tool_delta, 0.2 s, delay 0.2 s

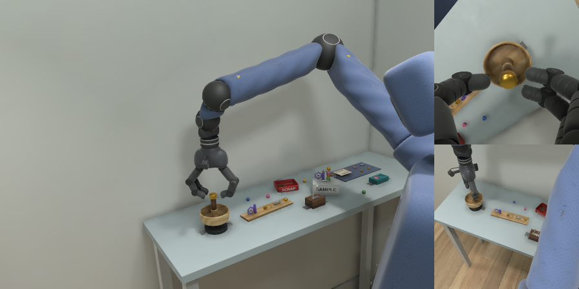R -55 532 1104, -1 100 0, -96 -1 28, 46, tips 0 -35 158, 15 35 160, -15 34 160. Camera 1505, -3 30 95, 100 8 0

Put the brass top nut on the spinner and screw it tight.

R503485431486497493499t500500500i500499500m500500500
